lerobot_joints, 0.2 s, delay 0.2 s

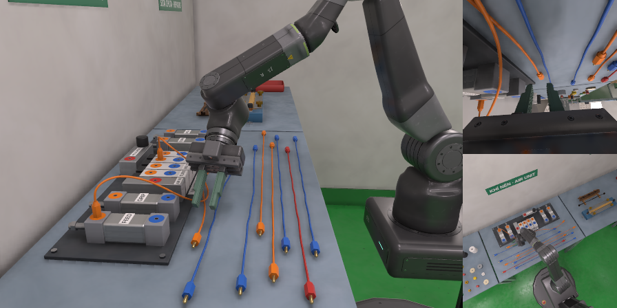R joints -9 37 83 60 57 76, 569 211 857, 14 75 -64, -98 18 0, 24. Torso joints 320. Base. Camera 457 857 1194, 9 -93 -34, -100 -9 -1
{"j1.pos": -9.0, "j2.pos": 37.1, "j3.pos": 83.1, "j4.pos": 59.6, "j5.pos": 56.9, "j6.pos": 75.8, "grip.pos": 22, "t1.pos": 320.4, "forward.pos": 0.0, "left.pos": 0.0, "turn_left.pos": 0.0}

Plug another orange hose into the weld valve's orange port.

{"j1.pos": -10.6, "j2.pos": 38.4, "j3.pos": 82.1, "j4.pos": 59.9, "j5.pos": 56.0, "j6.pos": 76.1, "grip.pos": 22, "t1.pos": 320.4, "forward.pos": 0.0, "left.pos": -0.2, "turn_left.pos": 0.0}
